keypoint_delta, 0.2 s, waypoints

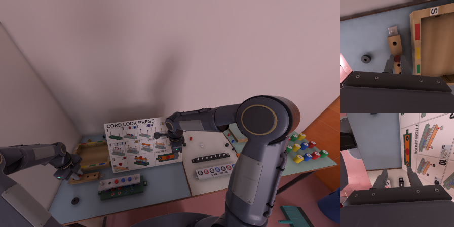R 24 579 372, 0 100 0, -18 0 98, 52. L -496 680 294, 0 100 0, 8 0 100, 16. Base. Camera 735, 0 64 77, 100 0 0

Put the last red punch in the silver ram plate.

R500500500 L501477500499500484502500516
